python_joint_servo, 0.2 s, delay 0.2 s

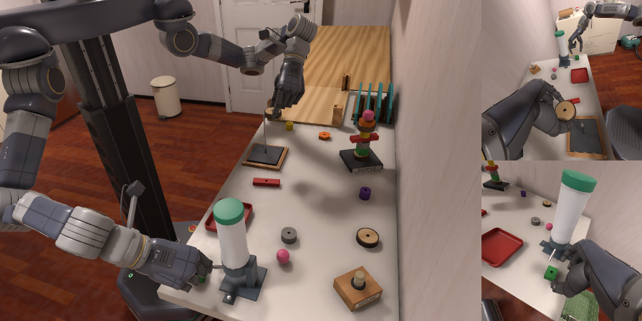R joints 48 51 -61 75 73 -71 -12, 559 -180 59, -18 33 -93, 87 49 0, 30, tips 15 16 124, 15 78 125, 6 43 74, -10 40 66, -21 39 60. L joints 72 64 -61 95 100 -95 -18, 415 265 194, -27 -26 -93, -70 72 0, 29, tips 15 -15 124, 16 -73 125, 6 -45 63, -10 -43 56, -22 -42 51. Torso joints 599. Base. Camera 936 -361 609, -60 55 -59, 71 69 -8
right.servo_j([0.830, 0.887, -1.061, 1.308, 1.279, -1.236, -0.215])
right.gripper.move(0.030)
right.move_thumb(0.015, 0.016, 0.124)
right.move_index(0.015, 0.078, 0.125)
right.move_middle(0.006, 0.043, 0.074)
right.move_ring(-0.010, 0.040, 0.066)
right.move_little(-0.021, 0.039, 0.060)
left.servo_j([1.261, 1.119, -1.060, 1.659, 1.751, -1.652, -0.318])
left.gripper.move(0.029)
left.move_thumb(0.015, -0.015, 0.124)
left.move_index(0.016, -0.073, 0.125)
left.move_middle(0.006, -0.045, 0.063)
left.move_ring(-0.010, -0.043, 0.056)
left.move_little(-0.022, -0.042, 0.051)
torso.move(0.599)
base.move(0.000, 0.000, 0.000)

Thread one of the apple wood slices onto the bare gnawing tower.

right.servo_j([0.830, 0.889, -1.060, 1.305, 1.281, -1.238, -0.217])
right.move_index(0.016, 0.078, 0.125)
right.move_middle(0.006, 0.043, 0.075)
left.servo_j([1.278, 1.112, -1.056, 1.674, 1.780, -1.703, -0.365])
left.gripper.move(0.013)
left.move_thumb(0.016, -0.031, 0.122)
left.move_index(0.017, -0.058, 0.122)
